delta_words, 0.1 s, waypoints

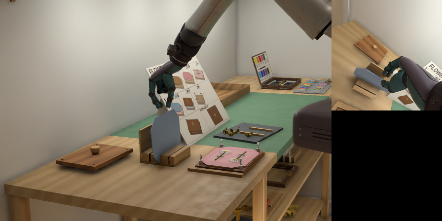R -17 325 1548, 6 100 -3, -89 6 44, 14, tips 15 33 124, 24 62 125, 6 61 125, -10 41 66, -21 39 60. Base. Camera 505, -1 22 98, 100 4 0

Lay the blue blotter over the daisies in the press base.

R right 1 down 19 away 2 tipleft 1 close 1t500500500i501500501m500500500r500499500l499500500 B500500500
